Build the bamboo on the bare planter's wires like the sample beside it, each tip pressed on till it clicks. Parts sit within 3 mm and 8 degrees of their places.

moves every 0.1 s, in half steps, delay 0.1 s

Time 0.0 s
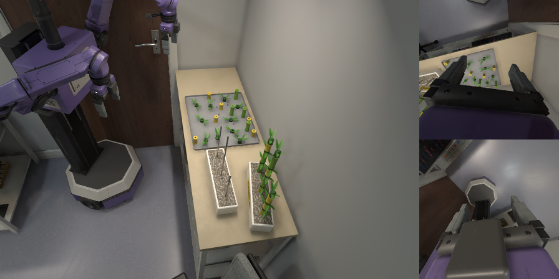C551 R414690441500600500474500403094e348642389 L467674528500600500526500596094e397619574

hold
R500496500 L500496500
R500486500e500486500 L500486500e500486500
R500470500e500470500 L500472500e500470500
R500454500e500454500 L500454500e500454500
R499442502e499446502 L499442502e498448499
R499438502e498444503 L500436500e498446499
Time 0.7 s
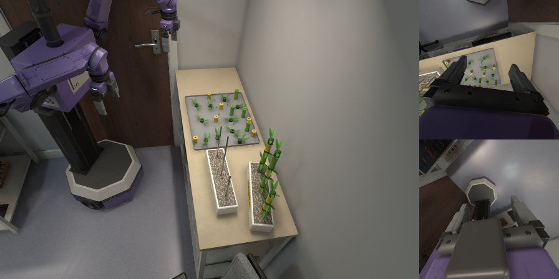C551 R414686441500600500474500403094e348638389 L467670528500600500526500596094e397615574

R500440500e499444502 L500440500e498448499
R500446500e500448500 L500446500e500448500
R500446500e500448500 L500448500e500448500
R500448500e500448500 L500448500e500448500
R500448500e500448500 L500448500e500448500
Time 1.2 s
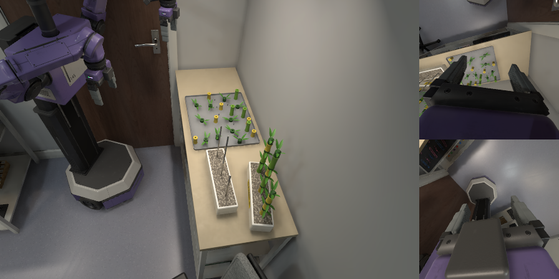C551 R414673441500600500474500403094e347626390 L467657528500600500526500596094e396604573

R500450500e500448500 L500450500e500448500
R500448500e500448500 L500448500e500448500
R500448500e500448500 L500448500e500448500
R500450500e500448500 L500450500e499448502
R500456500e501450498 L500456500e500448503
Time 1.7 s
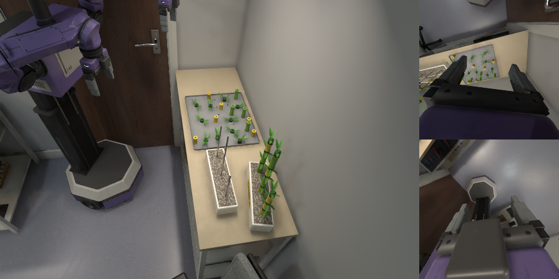C551 R414662441500600500474500403094e347615390 L467646528500600500526500596094e396592573

R500466500e501458496 L499466502e500452503
L499480502
R500492500
hold
R500498500
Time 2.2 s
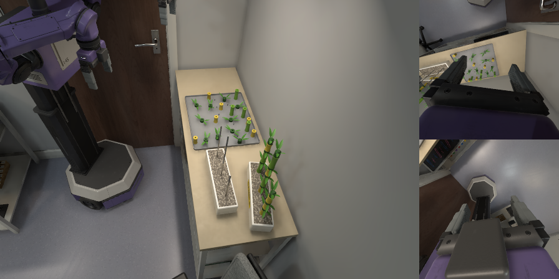C551 R414655441500600500474500403094e348607389 L467639529500600500526500596094e397584574

hold
hold
R497486488502502497500
R498470473506506495500
R497450452513510490500
R496436436517514488500e459542465
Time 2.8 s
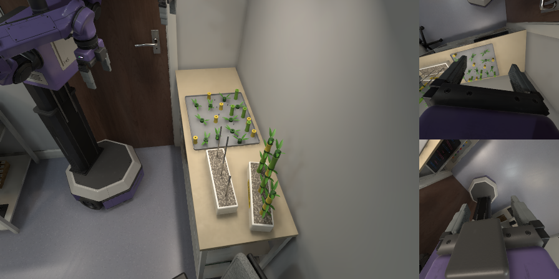C551 R414652438502600502472503404094e346608388 L467639529500600500526500596094e396584574

R495426428519514485500e462556461
R496422424519516485500e469554465
R497422422519516485500e468544475
R496424426518516486500e476536482
R497434439516514489500e484526488
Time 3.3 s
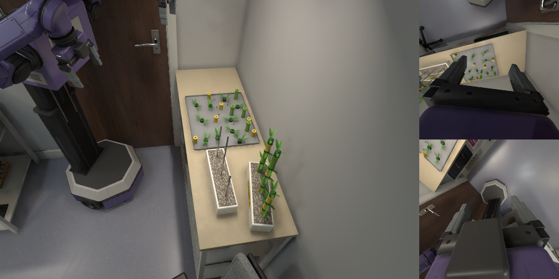C551 R413636422514598516463520409094e337618381 L467639528500600500526500596094e396584574

R497448452512510491500
R499470472506506495500
hold
hold
hold
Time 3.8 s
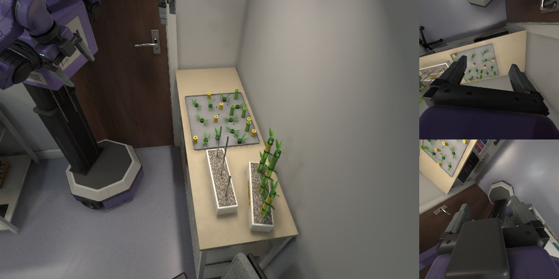C551 R412628414520595522459529413094e335621380 L467639528500600500526500596094e396584574

hold
hold
B500500498
B501500492
B502500483
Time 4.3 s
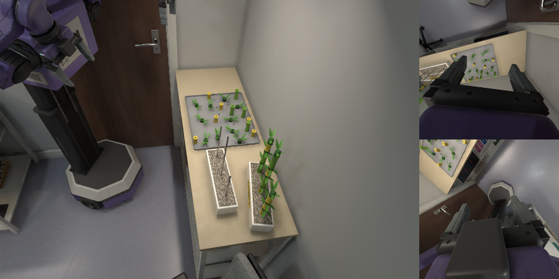C551 R412628414520596521459528414094e334621380 L467639528500600500527500596094e397584574

B504500473
R498500496 L501500496 B505500464
B506500456
L499500494 B507500448
B508500441
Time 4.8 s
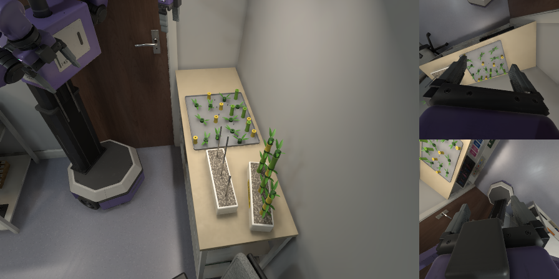C551 R402628405523596519448528419094e322621380 L471639511500600500538500592094e405584566

B509499435
R498500499 B510499430
B510499426
B510499422
L498498499 B511499419
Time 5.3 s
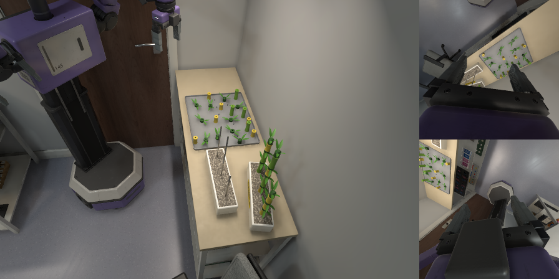C551 R377628389527596512429528435094e295621385 L471639474500600500560500580094e421584545

B512499417
B512499417
B511499417
L500500500 B511499418
B511499420
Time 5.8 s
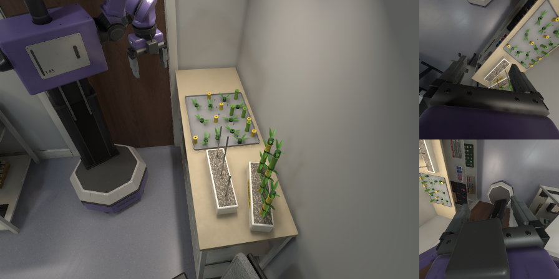C551 R344628379529596504413528460094e264621400 L459639431500600500582500557094e432584514

B510499424
B510499429
B509499434
B508499440
B507499447
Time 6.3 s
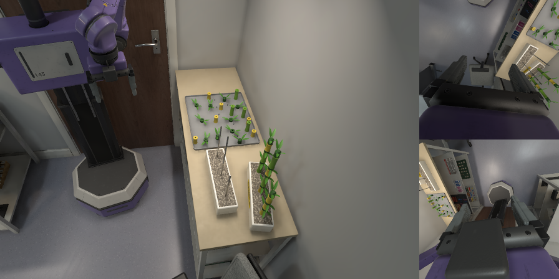C551 R313628379529595496405528484094e242621421 L438639399500600500594500533094e435584485

L502500504 B506499454
B505500462
L503500502 B504500471
R504498501 B503500480
B502500488
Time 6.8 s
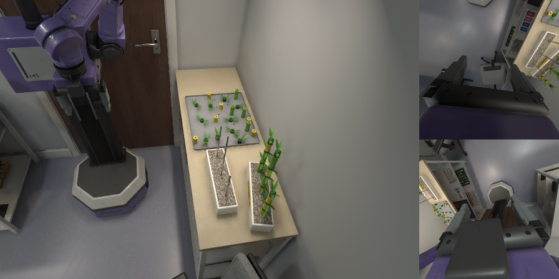C551 R297628383529595491404528498094e232621436 L423639384500600500598500519094e432584468

L503500502 B502500498
R503500500 B505500509
B511500522
L504502498 B518500535
R506502492 B525501547
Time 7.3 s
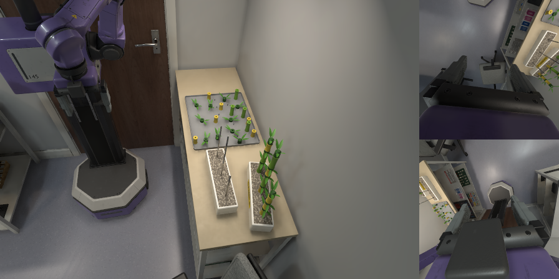C551 R300628379529595492404529496094e233621433 L426639384500600500598500522094e433584466

L508504493 B531501557
B535502565
B539502571
B542503577
R503498502 L503500502 B543503580
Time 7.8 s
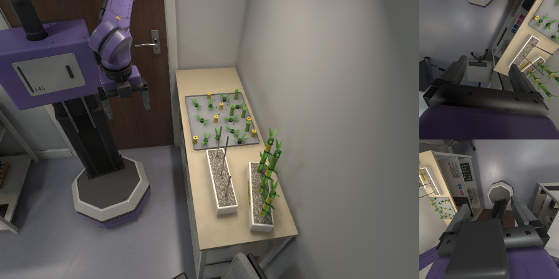C551 R333628353530595499408528475094e253621394 L455639386500600500590500543094e442584469

B544503581
R504500501 B544503579
B542503578
B540503574
B537503567
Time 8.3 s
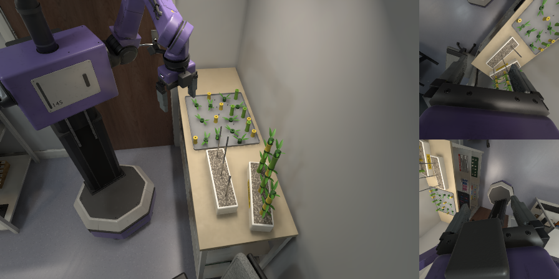C551 R382628332529596507419528449094e293621349 L490639399500600500574500567094e453584475

B532503558
B526502547
R495498504 L494498501 B521502535
B515501524
R492498501 B508501513
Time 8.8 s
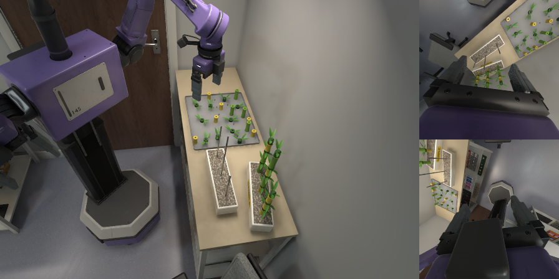C551 R416628328527596513430528435094e329621325 L509639413500600500560500580094e459584481

L494498498
R492498501
hold
hold
hold
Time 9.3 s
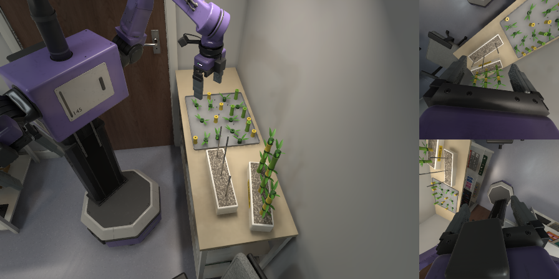C551 R417628328527595513430528434094e333621323 L509639414500600500559500580094e460584481

hold
hold
L499498502
hold
hold
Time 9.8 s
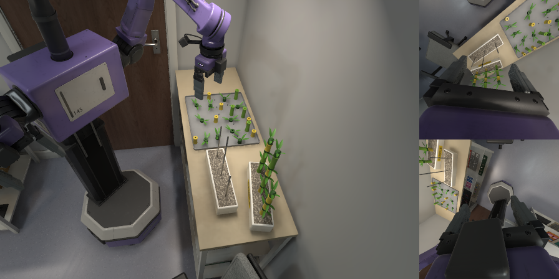C551 R418628328527596513430528434094e333621323 L510639414500600500559500580094e460584482

hold
hold
L501512506504504501500
L500540520514512501500e514508498
L498584542530526503500e531516496
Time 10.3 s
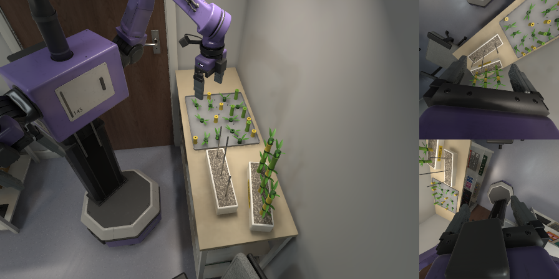C551 R418628328527596513430528434094e333621323 L510640415500600501560499580094e460584482

L495626565548542507500e549526495
L494656586561560509500e565536492
L489670603570578511500e575548492
L481672609573594514500e581560494
L475662607571608517500e584570497
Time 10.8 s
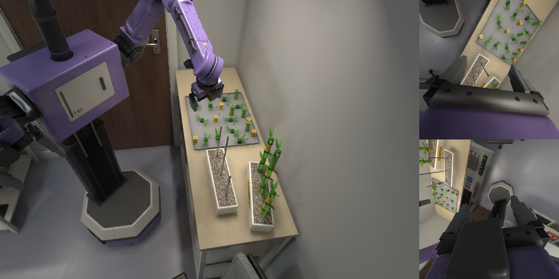C551 R418628327527596513430528434094e333621323 L509670431503592540587477545094e471590480

L470648594564616519500e581576500
L466628573554618522500e573578504
L463610547542614520500e564578506
L462590526531604519500e554572509
L461570511521588516500e543562510
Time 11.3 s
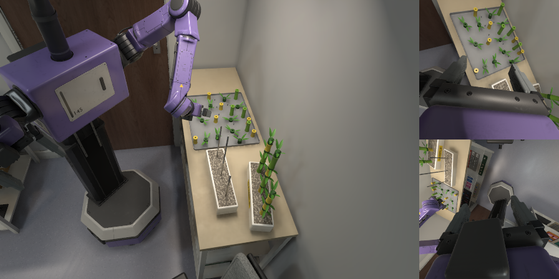C551 R418628328527596513430528434094e333621323 L502699448538571559589490455094e488606480

L464550500511568511500e531550512
L472532496505546509500
L484516498502526504500
L493506499500510503500
hold
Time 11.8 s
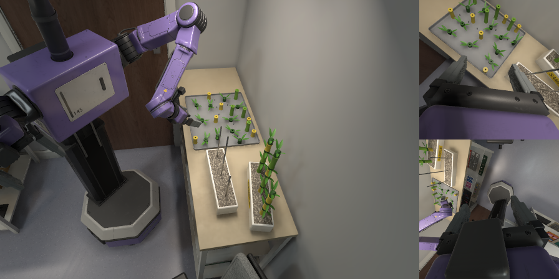C551 R418628328527596513430528434094e333621323 L496708448555570545563500422094e494616482

L500500500
hold
L502500501500500500460
L505504506500500500460
L512512517500500500460
L527524536500496500476
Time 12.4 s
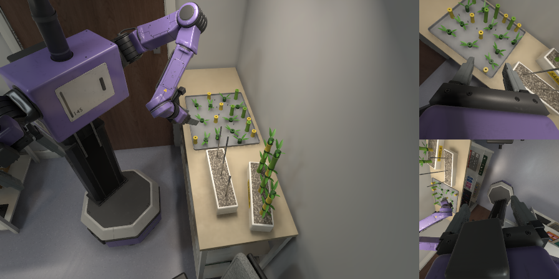C551 R418628328527596513430528434094e333621323 L496708449555571544563500422054e494616482

L544538557e515538562
L560552579500496500500e516552591
L569562591e509564609
L572568596500502500500e498570620
L572570596501506498500e487572621
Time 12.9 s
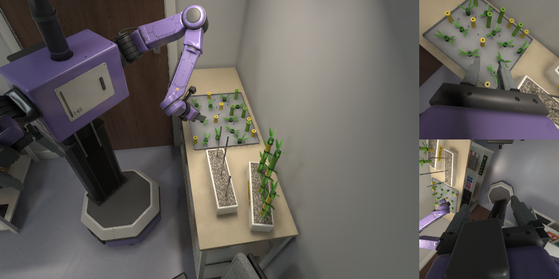C551 R418628328527595513430528434094e333621323 L508718463554571546565500424040e497624497

L570572595501508498500
L569574594
L565572586
L558568575498500499500
L546556558498498499500e487530530
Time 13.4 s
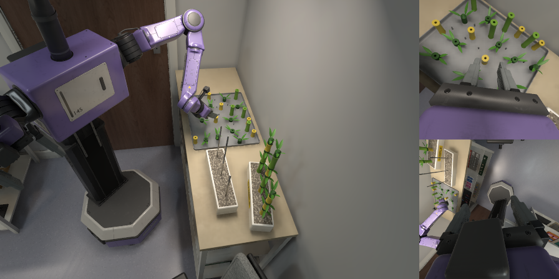C551 R418628328527595513430528434094e333621323 L523734482555571544562501422040e493638519

L532544540e495520514
L518526522e498512506
L508512509e500506500
Le499506502
hold
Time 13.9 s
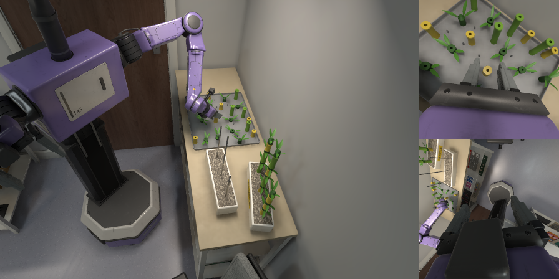C551 R418628328527596513430528434094e333621323 L528741489555571544563500422040e491642523

hold
L500508500
L498518499
L498528499
L498534499
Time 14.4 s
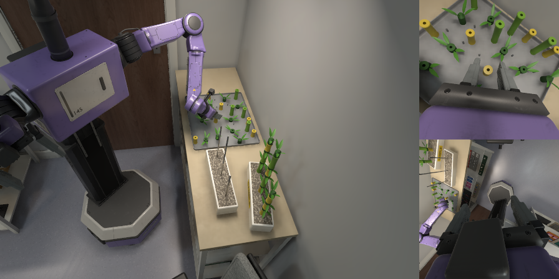C551 R418628328527596513430528434094e333621323 L528743489555571544563500422040e492643522

L500534500
L498528499
L500516500
L498508499500500500500
L500502500
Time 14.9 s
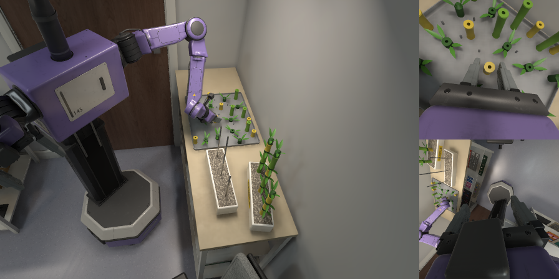C551 R418628328527596513430528434094e333621323 L528749489555571544563500422040e495644516

L500500500500500500476
hold
hold
hold
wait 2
L500488500500500500504
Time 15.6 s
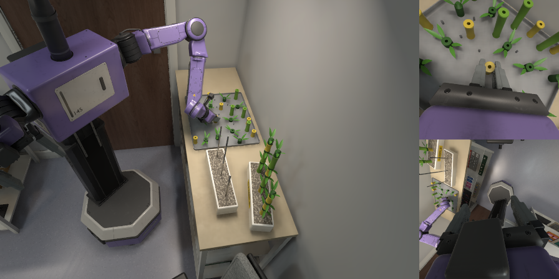C551 R418628328527596513430528434094e333621323 L528749489555571544563500422020e495644516

L500476500
L499468494500502500500e487490523
L498464486500504500500e487492523
L494456465500510500500e493490509
L493446441500516500500e501480493
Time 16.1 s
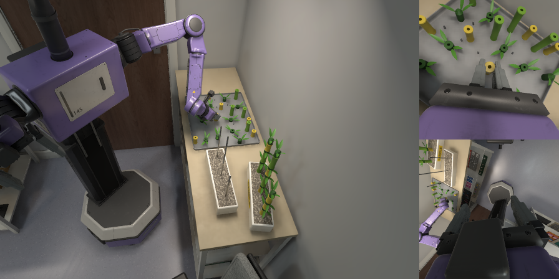C551 R418628328527596513430528434094e333621323 L528744488556571543562500421020e493643519

L489436416501522498500e510472470
L487430396501524498500e517464455
L484428387500526500500e519460443
L482428382502528501500e518458438
L482430382502528501500
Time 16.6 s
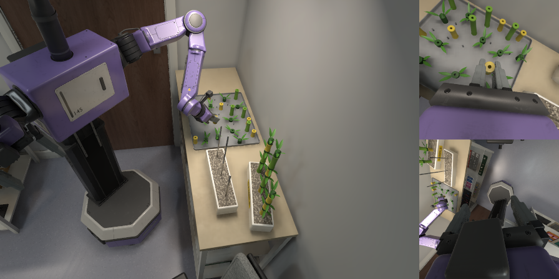C551 R418628328527596513430528434094e333621323 L525729468562570534548500412020e495636514

L482434382500530500500
L481438381499532502500e506460436
L479442377499534502500e505468438
L478448374500536500500e505472435
L480452373498538499500e502476433
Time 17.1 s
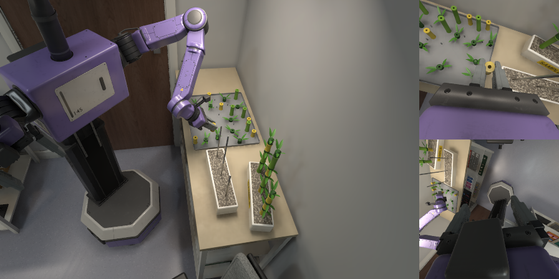C551 R418628328527596513430528434094e333621323 L521715442568571519526501404020e497627499

L484456371498536499500e500480432
L492456370499532502500e497484432
L499454370499526502500e495486428
L507450371499520502500e492486425
L511448372498516499500e489490423
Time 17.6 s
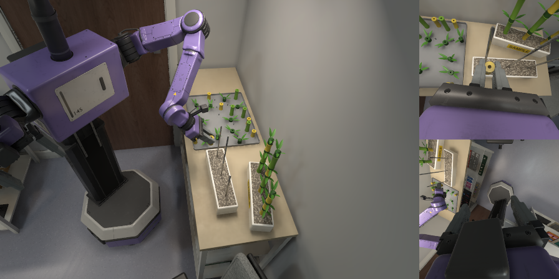C551 R418628328527596513430528434094e333621323 L518706414571571503503501400020e497623483

L514446371498512499500e486494421
L517448371498510499500e484500419
L518452372497508500500e483506418
L515464383497508500500e482514422
L514476397498508499500e483518431
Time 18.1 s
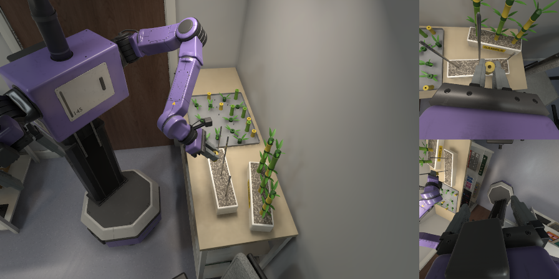C551 R418628328527596513430528434094e333621323 L521695386571571497495500400020e494622466

L510490422498508499500
L509498446500506500500
L506502472
hold
L503500500498502499500
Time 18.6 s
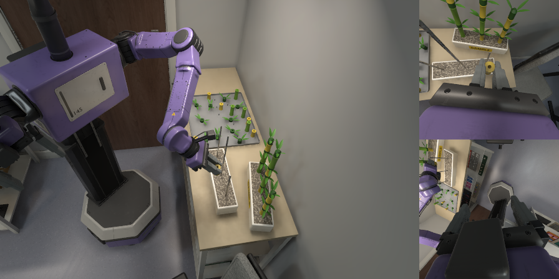C551 R418628327527596513430528434094e333621323 L522693372570571494490500400020e491625454

L502500501
hold
hold
L510500500
L523500500
L537500498
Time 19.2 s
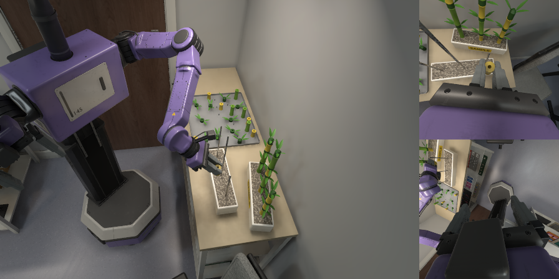C551 R418628328527596513430528434094e333621323 L523693372571571493490500401020e491625455

L547500498
L551500496e507518501
L548500497e507518501
L535502497e506516499
L521502499
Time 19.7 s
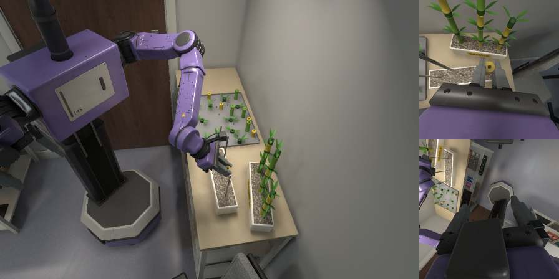C551 R418628328527596513430528434094e333621323 L532693371570571493490500401020e492628455

L510506500
L503510500
L500516500
L500518500
hold
